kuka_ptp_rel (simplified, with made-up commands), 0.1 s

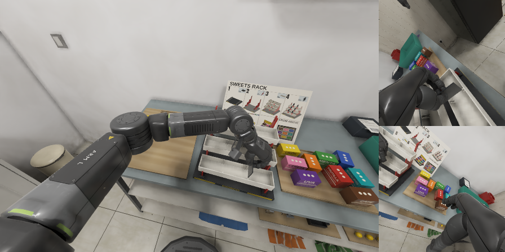R joints 104 138 -70 139 94 -80 19, 166 -479 291, 0 0 -100, 95 -30 0, 96, tips 15 -12 123, 21 106 124, 4 106 125, -13 107 122, -28 104 102. L joints 81 -3 -86 77 90 -58 -34, 395 -206 146, 15 -1 -99, 30 95 4, 0, tips 17 -42 123, 21 -56 123, 5 -55 121, -10 -40 66, -21 -39 59. Torso joints 316. Base. Camera 85 4 613, 73 7 -68, 9 -100 0

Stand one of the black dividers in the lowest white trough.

L: PTP_REL {A1 -0.22, A2 -0.09, A3 0.08, A4 -0.36, A5 0.31, A6 -0.14, A7 -0.61}
